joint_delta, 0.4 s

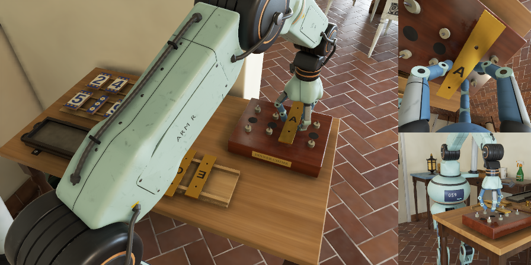R joints -2 49 69 -1 54 75, 617 25 101, 1 0 -100, 30 -95 1, 41, tips 0 -33 147, 22 14 145, -23 14 146. Torso joints 292. Base. Camera -37 -237 693, 51 51 -69, 67 -74 -5

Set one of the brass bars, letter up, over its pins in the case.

R501512490500496498484t500512497i499492498m501493499 B500500500
